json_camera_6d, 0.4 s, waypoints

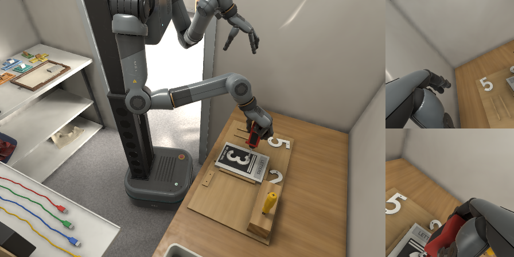R 249 15 910, -3 68 73, 90 34 -28, 36, tips 17 20 123, 26 72 124, 6 72 124, -14 43 56. L 195 -331 971, -1 71 71, -99 -9 8, 96, tips 17 13 122, 29 -106 123, 6 -107 125, -18 -107 121. Base. Camera 875, 1 -71 -71
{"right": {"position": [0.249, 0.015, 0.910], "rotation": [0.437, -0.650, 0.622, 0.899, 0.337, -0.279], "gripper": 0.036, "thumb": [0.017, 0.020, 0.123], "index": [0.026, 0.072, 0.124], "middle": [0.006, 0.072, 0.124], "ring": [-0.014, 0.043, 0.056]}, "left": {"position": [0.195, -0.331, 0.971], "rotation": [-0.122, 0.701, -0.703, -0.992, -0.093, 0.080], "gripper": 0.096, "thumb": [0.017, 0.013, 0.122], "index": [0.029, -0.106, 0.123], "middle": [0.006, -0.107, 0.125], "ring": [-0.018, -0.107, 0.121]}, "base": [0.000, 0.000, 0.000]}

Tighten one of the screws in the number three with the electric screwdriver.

{"right": {"position": [0.248, 0.023, 0.918], "rotation": [0.438, -0.650, 0.622, 0.898, 0.343, -0.273], "gripper": 0.022, "thumb": [0.020, 0.050, 0.114], "index": [0.025, 0.057, 0.120], "middle": [0.006, 0.057, 0.119], "ring": [-0.013, 0.043, 0.057]}, "left": {"position": [0.197, -0.330, 0.971], "rotation": [-0.122, 0.701, -0.702, -0.992, -0.093, 0.079], "gripper": 0.096, "thumb": [0.017, 0.013, 0.122], "index": [0.029, -0.106, 0.123], "middle": [0.006, -0.107, 0.125], "ring": [-0.018, -0.107, 0.121]}, "base": [0.000, 0.000, 0.000]}
